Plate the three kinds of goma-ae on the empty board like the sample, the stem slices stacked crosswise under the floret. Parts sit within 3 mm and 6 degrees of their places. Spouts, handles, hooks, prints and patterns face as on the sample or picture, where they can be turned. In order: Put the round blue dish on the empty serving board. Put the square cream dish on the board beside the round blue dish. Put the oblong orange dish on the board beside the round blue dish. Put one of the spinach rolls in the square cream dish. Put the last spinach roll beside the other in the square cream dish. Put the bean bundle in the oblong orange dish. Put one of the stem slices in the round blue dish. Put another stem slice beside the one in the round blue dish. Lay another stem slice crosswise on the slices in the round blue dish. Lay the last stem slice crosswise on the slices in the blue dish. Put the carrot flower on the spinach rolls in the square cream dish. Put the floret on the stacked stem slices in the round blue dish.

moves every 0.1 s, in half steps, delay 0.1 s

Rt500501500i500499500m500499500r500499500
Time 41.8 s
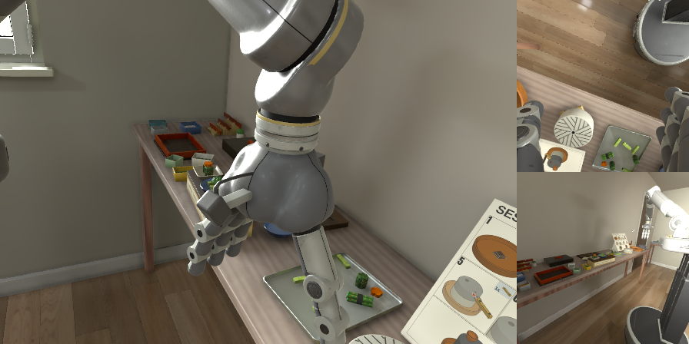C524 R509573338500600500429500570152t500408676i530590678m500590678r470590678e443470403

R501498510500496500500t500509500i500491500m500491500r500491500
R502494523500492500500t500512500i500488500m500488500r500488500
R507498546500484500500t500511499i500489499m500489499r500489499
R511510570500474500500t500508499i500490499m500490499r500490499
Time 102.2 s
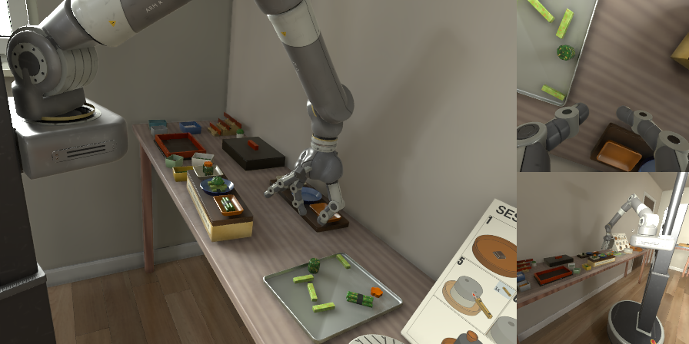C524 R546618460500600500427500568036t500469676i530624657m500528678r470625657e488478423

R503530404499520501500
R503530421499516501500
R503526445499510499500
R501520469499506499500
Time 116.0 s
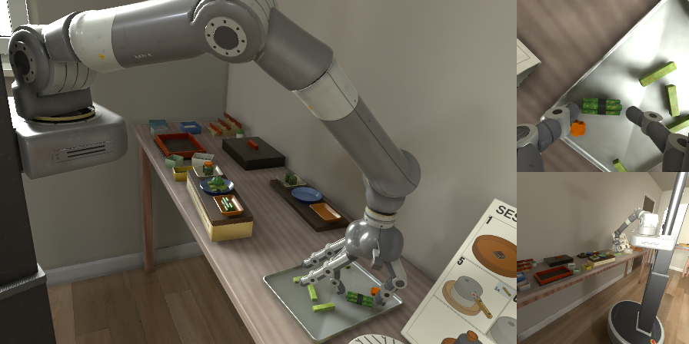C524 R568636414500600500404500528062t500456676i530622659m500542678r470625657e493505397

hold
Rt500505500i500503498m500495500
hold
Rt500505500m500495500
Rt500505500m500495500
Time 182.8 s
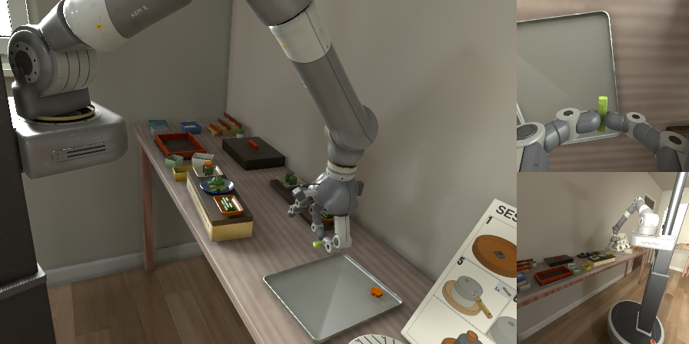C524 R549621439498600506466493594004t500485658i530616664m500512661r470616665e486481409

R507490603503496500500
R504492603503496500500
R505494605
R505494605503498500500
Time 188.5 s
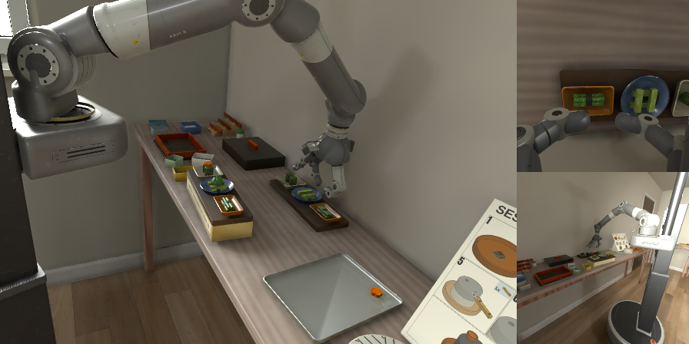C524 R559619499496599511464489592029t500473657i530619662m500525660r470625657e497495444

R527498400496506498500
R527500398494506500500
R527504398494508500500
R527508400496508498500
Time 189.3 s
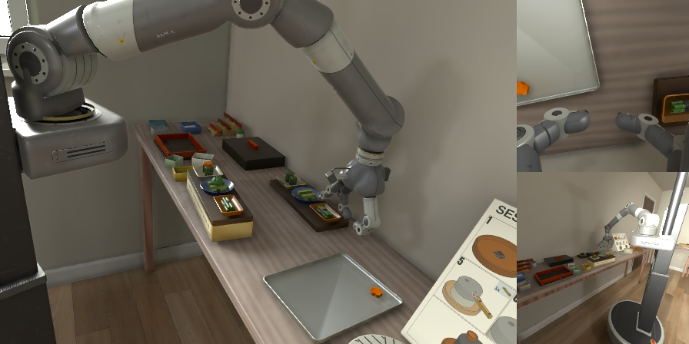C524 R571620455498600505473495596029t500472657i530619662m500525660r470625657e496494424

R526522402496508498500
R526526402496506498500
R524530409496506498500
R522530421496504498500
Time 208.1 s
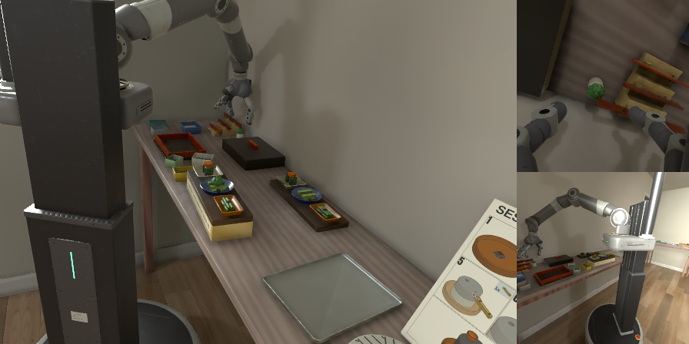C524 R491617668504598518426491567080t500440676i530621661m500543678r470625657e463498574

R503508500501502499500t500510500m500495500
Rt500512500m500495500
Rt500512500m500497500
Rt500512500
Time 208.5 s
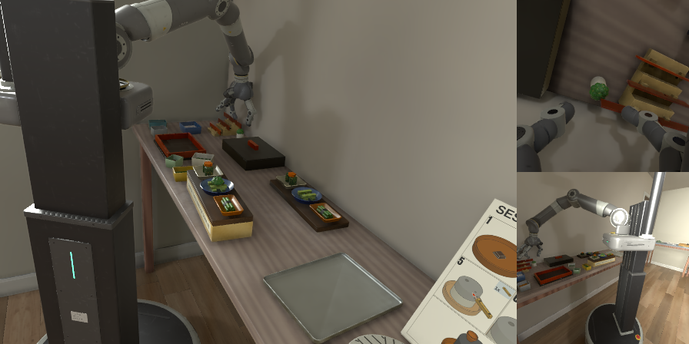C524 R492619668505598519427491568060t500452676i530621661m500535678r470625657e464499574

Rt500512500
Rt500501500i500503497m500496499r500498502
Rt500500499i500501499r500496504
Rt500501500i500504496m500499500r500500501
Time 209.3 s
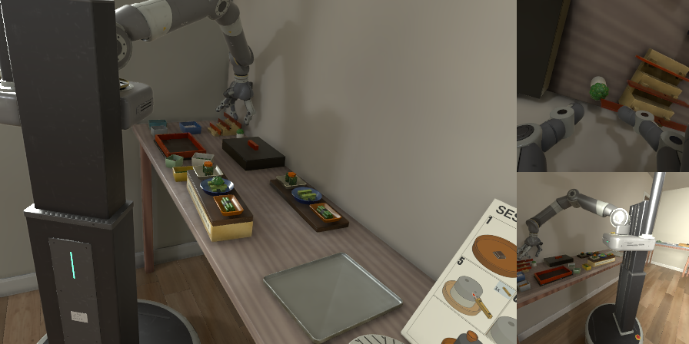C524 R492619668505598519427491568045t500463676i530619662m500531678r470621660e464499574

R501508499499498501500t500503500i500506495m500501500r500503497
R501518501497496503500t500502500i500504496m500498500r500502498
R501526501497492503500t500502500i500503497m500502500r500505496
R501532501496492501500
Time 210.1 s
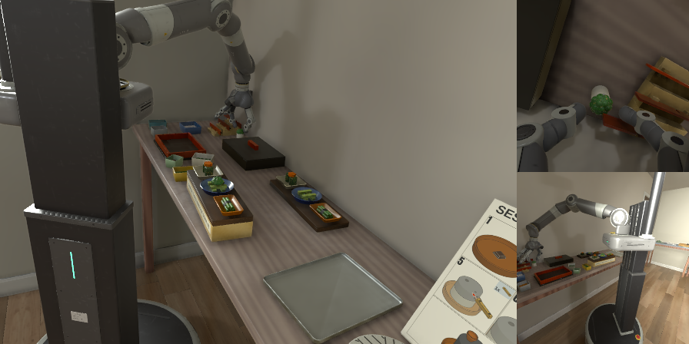C524 R492629667503599516424492564043t500465676i530625657m500532678r470625657e465508576

R501516499
R500510500
R500504500
hold
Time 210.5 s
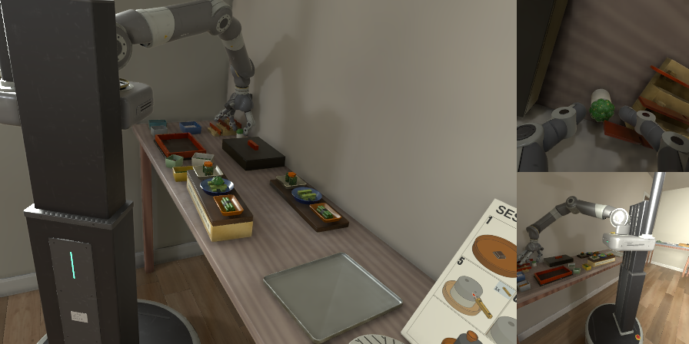C524 R492632668503599516424492564043t500465676i530625656m500532678r470625657e466511577

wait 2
Rt500505500m500496500
hold
Rm500496500
Rt500505500m500496500
Rt500505500m500496500
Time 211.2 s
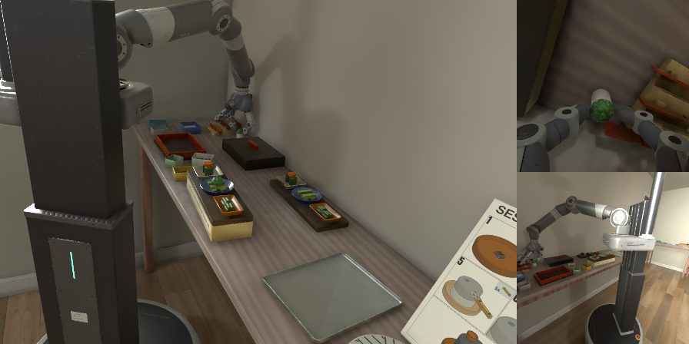C524 R493632668503599516424492564036t500469676i530625657m500529678r470625657e466511577

Rm500496500
Rt500501500m500499500
Rt500502499i500496503m500497499r500497503
R500498500503500500500i500495505r500495504
R499498499504500499500t500503499i500493506m500495499r500495505
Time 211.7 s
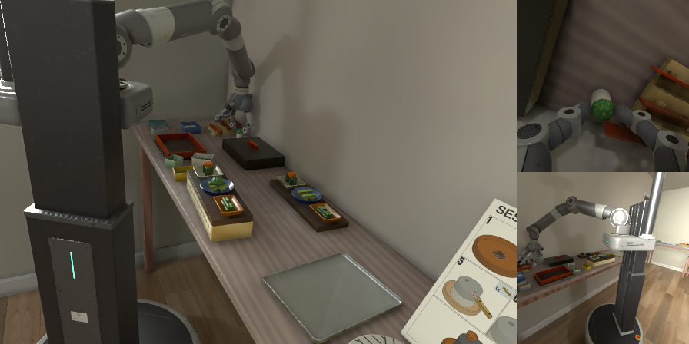C524 R492632668503599516424492564031t500472676i530623658m500526678r470624658e466511577

R499498496509500497500i500493506m500496499
R499498496514500495500i500495504r500495504
R497498494519500494500r500496503
R497498491523500492500
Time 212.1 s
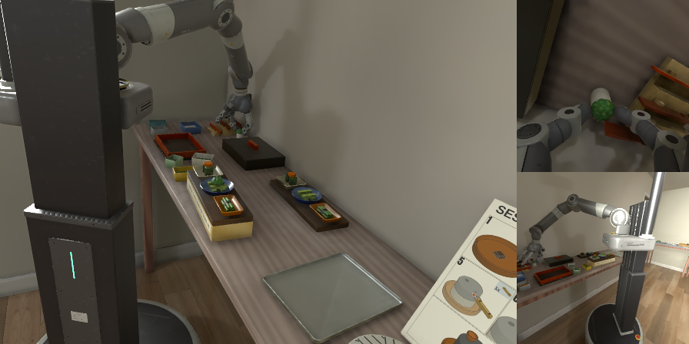C524 R492631667505597524424488564030t500472676i530616664m500526678r470618663e467507574

R497498491524500491500i500499501r500498502
R495498491524500491500i500498501r500497502
R496498493519500494500i500499501r500498501
Ri500500499r500501499
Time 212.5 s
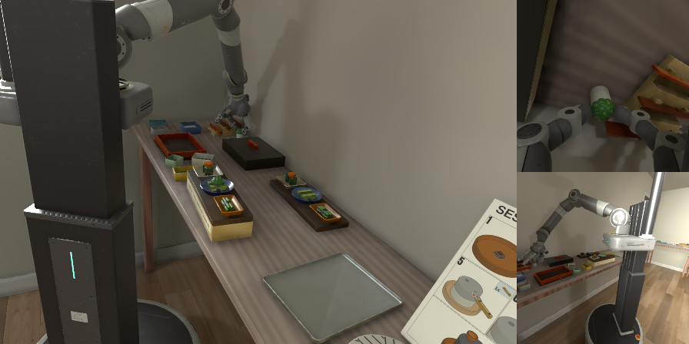C524 R492631665512591541423482561029t500473676i530614665m500525678r470614666e467498571

Ri500499500r500499500
Ri500500499
R500500500501500499500i500499501r500498501
hold
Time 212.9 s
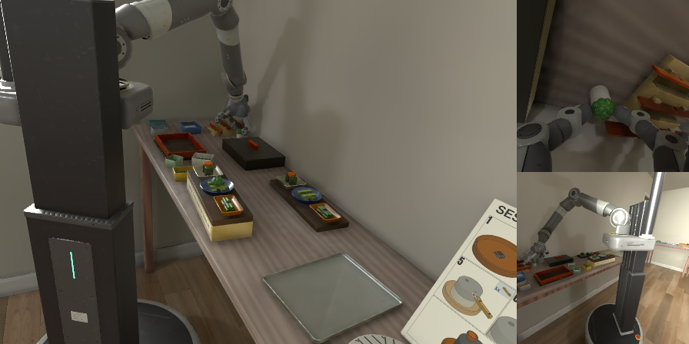C524 R492631665512590542423482561029t500473676i530614665m500525678r470612666e466497571

hold
hold
R497498497509500495500
R495498494519500488500
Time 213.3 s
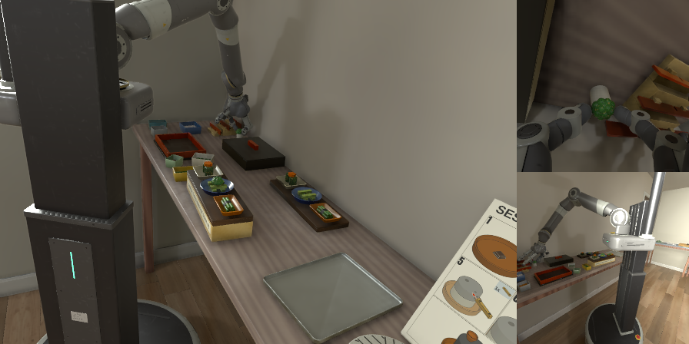C524 R492631665513589544423482561029t500473676i530613666m500525678r470612666e465496571

R490496493522500485500
R493494493519500485500
R499494496512500489500
hold
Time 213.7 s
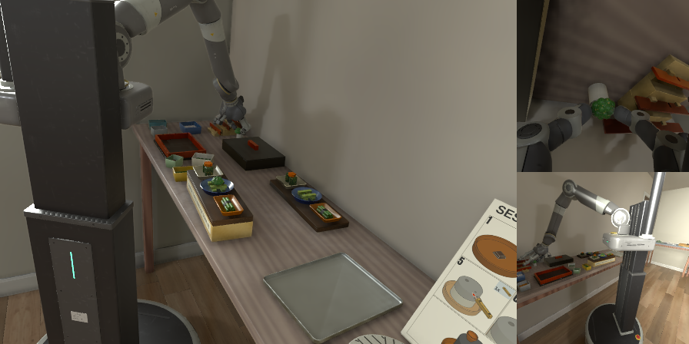C524 R490630664521580556421481558028t500473676i530613666m500525678r470612666e449491580

R503498500
R500500500500500500500
hold
R501502501
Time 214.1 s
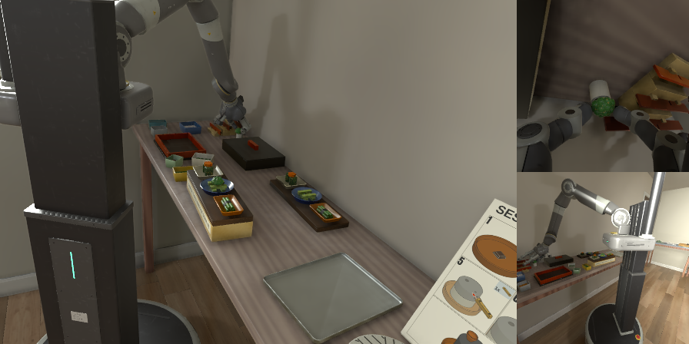C524 R491629664522579557420481557027t500473675i530613666m500524677r470612666e446491582

R503504503
R504504504
R501502504
hold
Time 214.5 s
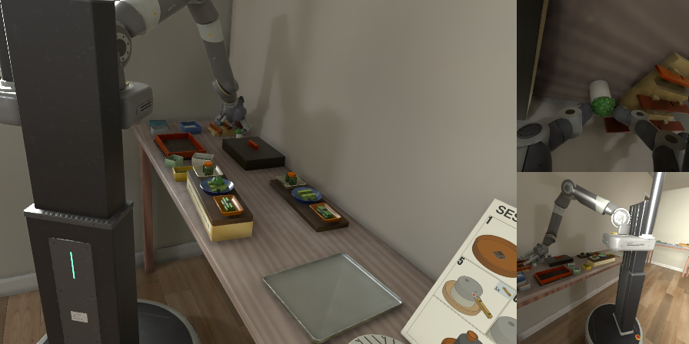C524 R491630665522579557420481557027t500473675i530613666m500524677r470612666e446492582

hold
hold
Rt500501500m500499500
Rt500499500m500499500
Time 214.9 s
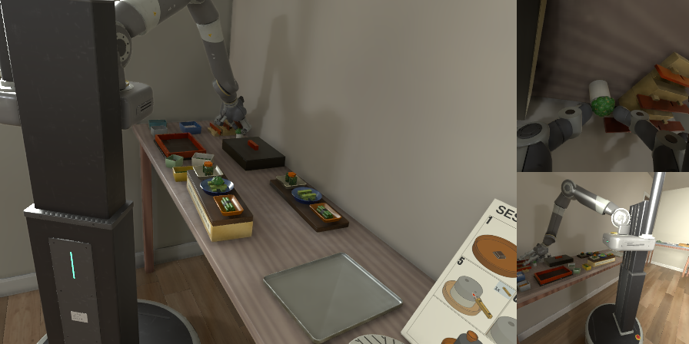C524 R491630665522579557420481557027t500473675i530613666m500524677r470612666e446492582

Rt500498500m500502500
Rt500497500m500503500
Rt500496500m500505500
Rt500494500i500504497m500506500r500505497
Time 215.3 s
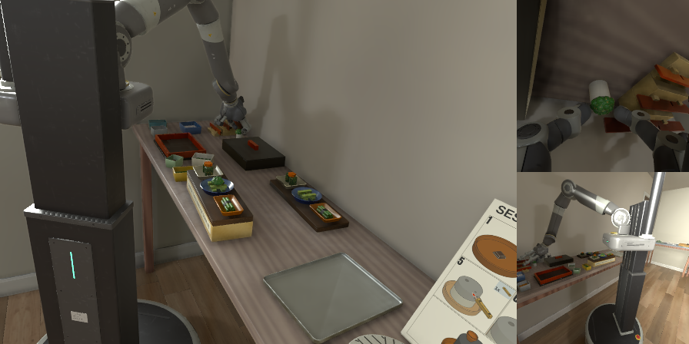C524 R491630665522579557420481557031t500472676i530613666m500526677r470612666e446492582

Ri500508494r500508494
Ri500509493r500509493
Ri500507494m500502500r500507494
Ri500505496r500505496
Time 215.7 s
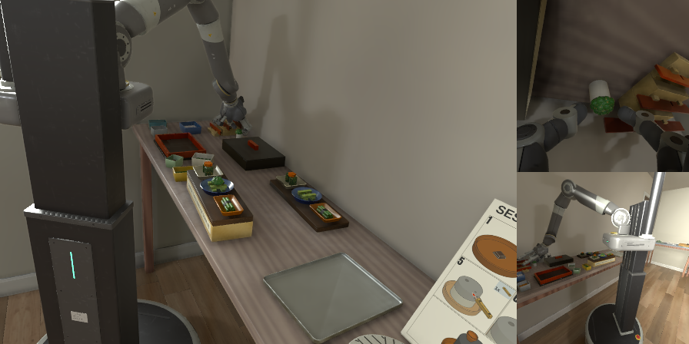C524 R491630665522579557420481557041t500467676i530621661m500531677r470620661e446492582

R500502500497502503500
R501502501491504508500i500502498
R503504503484506512500r500501499
R507502504478508515500
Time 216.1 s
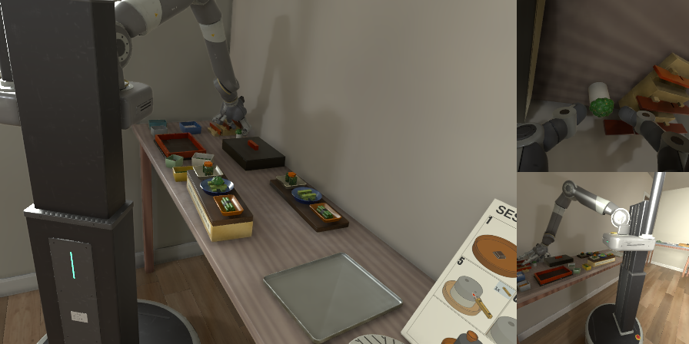C524 R491631665520583553422481560042t500466676i530624657m500532678r470624657e449492580

R505500506473508518500e582534456
R504500507470508517500e562544472
R500502508471508516500e536550494
R501504507473506512500
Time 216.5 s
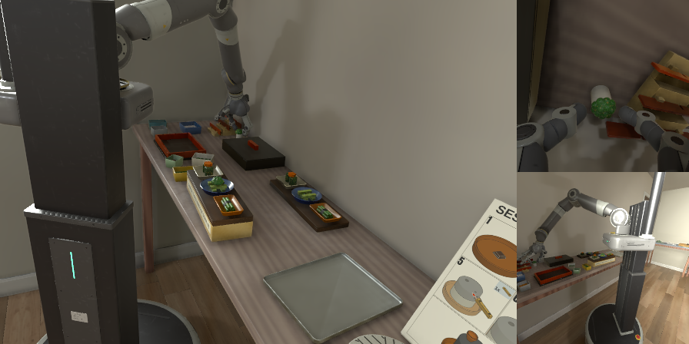C524 R492631666512593534428485568042t500466676i530624657m500532678r470625657e464498573

R498504504476504509500
R497502503484502507500
R499502501491502503500
R500502500
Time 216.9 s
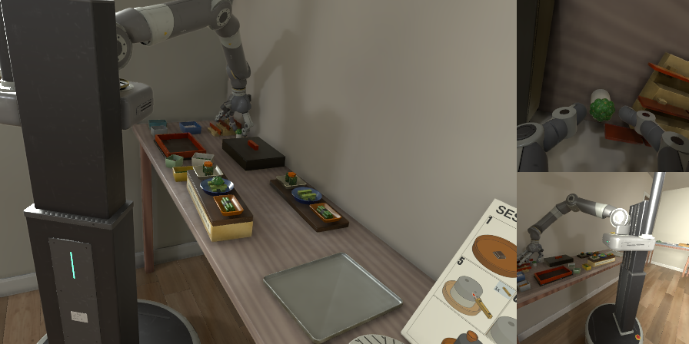C524 R492632667507598519431491572042t500466676i530624657m500532678r470625657e465507576

hold
hold
R499498499496502504500t500503500m500498500
R499498499493502510500t500504500m500496500
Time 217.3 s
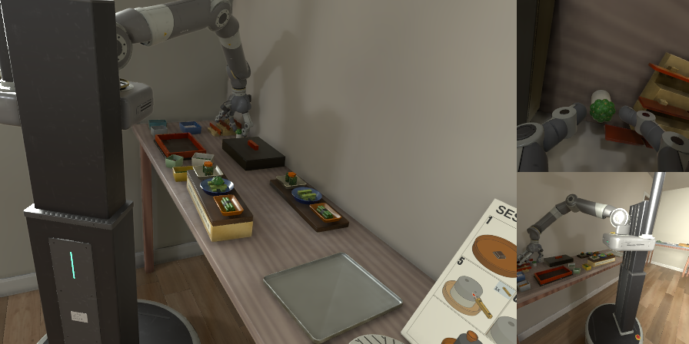C524 R492632667507598518431492572042t500466676i530624657m500532678r470625657e465508577

Rt500504500
R499500499t500504500m500496500
Rt500504500m500496500
Rt500504500
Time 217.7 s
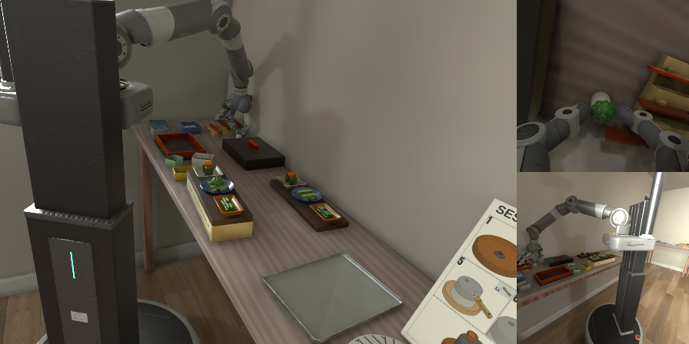C524 R491632667503599515432491573034t500470676i530624657m500528677r470625657e465510577

Rt500501500m500501500
Rt500501499i500498502m500497499r500497502
Ri500494505r500494505
Ri500493506m500496499r500493505
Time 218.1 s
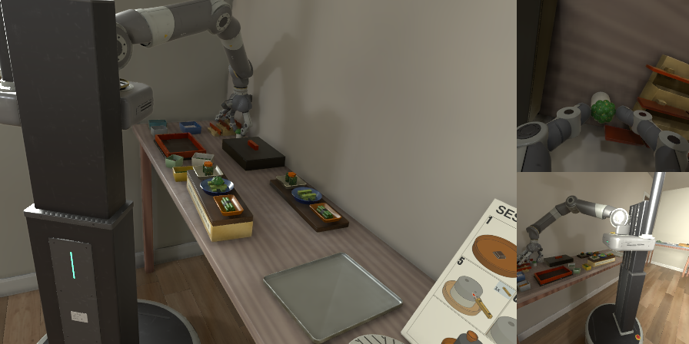C524 R491632667503599515432491573032t500472675i530624658m500527678r470623658e465510577

R500500500499500501500t500502500i500492506
Ri500494505r500496504
hold
Ri500497502r500497503
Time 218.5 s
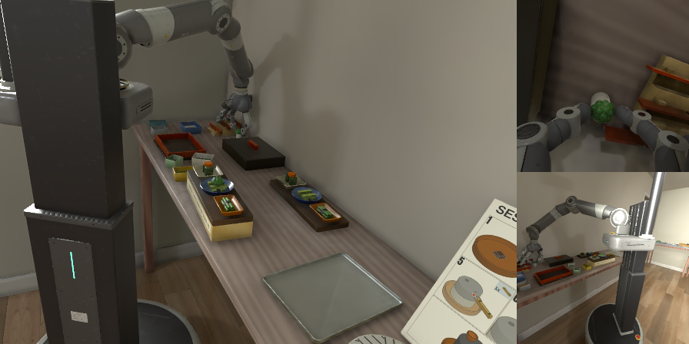C524 R491632667503599514432491573032t500472676i530616664m500527677r470618662e465511577

hold
Rr500499500
Rr500499500
Rr500498501
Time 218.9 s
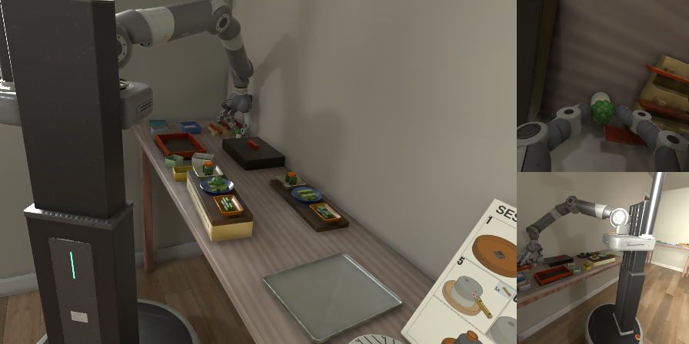C524 R491632667503599514432491573032t500472676i530613666m500527677r470615665e465511577

R500498500501500499500
R499496499504500496500
R499494496507500493500
R495494491515500486500
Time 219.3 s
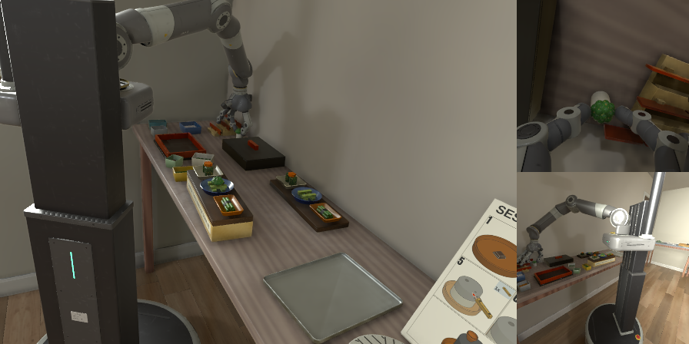C524 R491632666505599516432491573032t500472676i530613666m500527677r470613666e465509577

R493494490522500479500
R492492488525500480500
R490490490522500482500
R493490493512500489500
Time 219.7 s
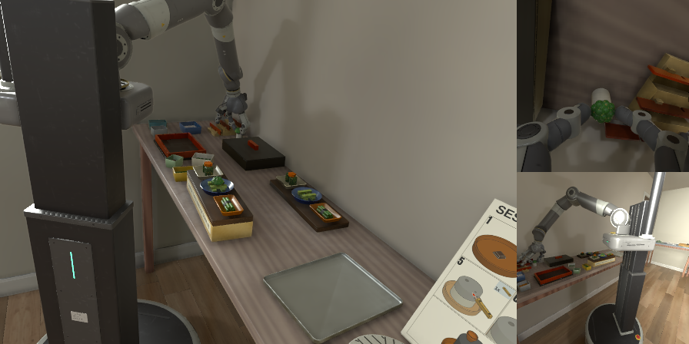C524 R490630665518593531431489572031t500472676i530613666m500527677r470613666e461497575

R496488496503500497500
R500486497491500505500
R500482497484500512500
R500478497481500518500
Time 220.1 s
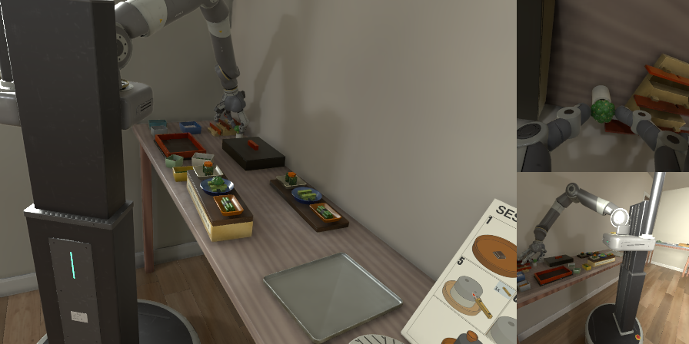C524 R489627664518593531431490572031t500472676i530613666m500527677r470613666e457492575

R499474499480500519500
R497472500481500518500
R496476498484500515500
R496486498490500510500
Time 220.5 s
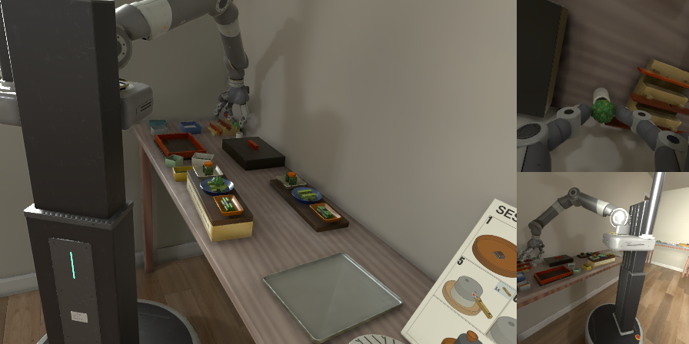C524 R489622663506598517432491573031t500472676i530613666m500527677r470613666e464497572

R499496499
hold
hold
R506490489
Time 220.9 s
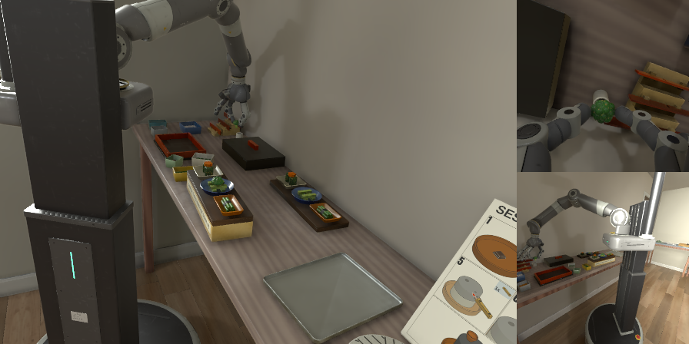C524 R488621663503599514432491573031t500472676i530613666m500527677r470613666e465499573

R512478475500502500500
R524472447500504500500
R534472425500504500500
R541474412499506501500
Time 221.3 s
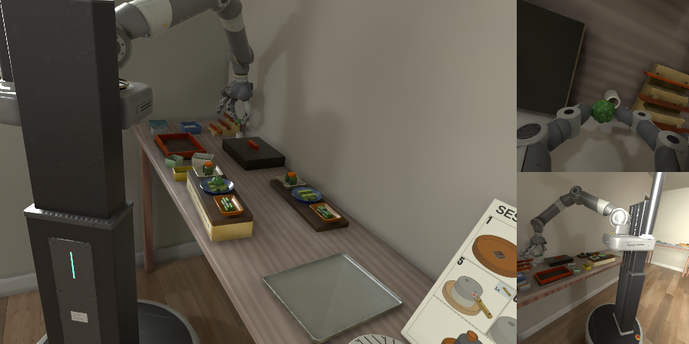C524 R492616654503599514434492574031t500472676i530613666m500527677r470613666e466493568

R544476407499506501500
R545480405499506501500
R544482404499506501500
R544486404499506501500
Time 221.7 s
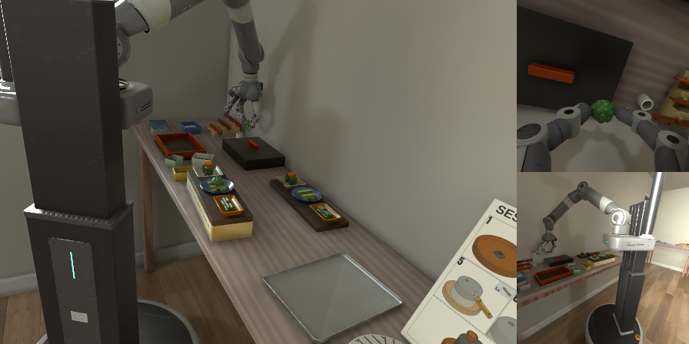C524 R502611634504599514437491577031t500472676i530613666m500527677r470613666e471482554

R544488404497508500500
R544490404497508500500
R547492404499506501500
R546494402499506501500
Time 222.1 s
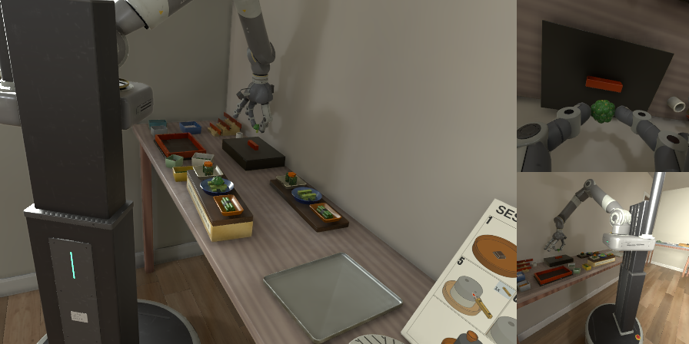C524 R511609613504599513441492581031t500472676i530613666m500527677r470613666e473475541

R546496402499508501500
R546496402497508500500
R544498404497506500500e512492437
R544500404499506501500e513496435
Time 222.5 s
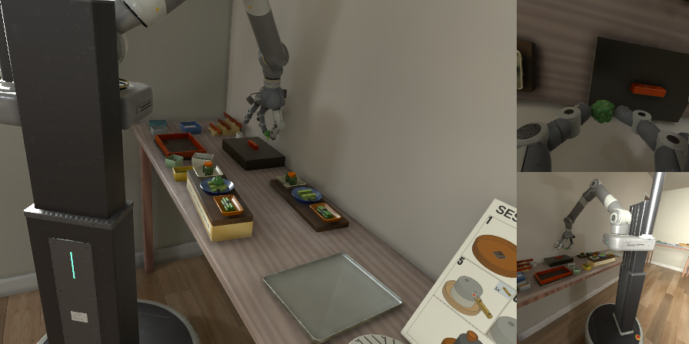C524 R522608591505599512446492584031t500472676i530613666m500527677r470613666e476471527

R547500401499508501500
R547500404500508500500
R544504404500506500500
R544506404497506500500
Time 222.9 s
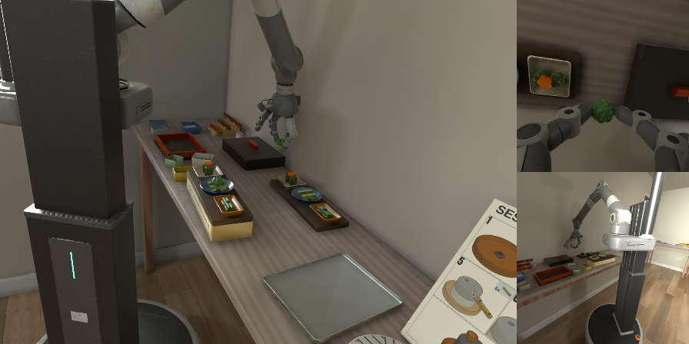C524 R532608570505599512450492586031t500472676i530613666m500527677r470613666e478470514

R546508402497508500500
R545510405499508501500
R544514404500506500500
R544518404499506499500
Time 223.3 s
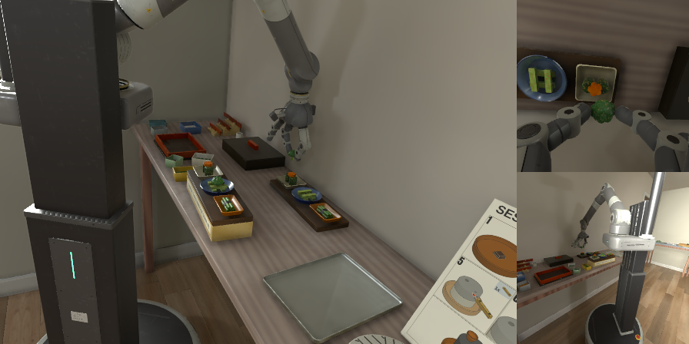C524 R542610549505599511455492589031t500472676i530613666m500527677r470613666e480472502

R544518407499506499500
R541520415500506500500
R535522426499506501500
R523522448
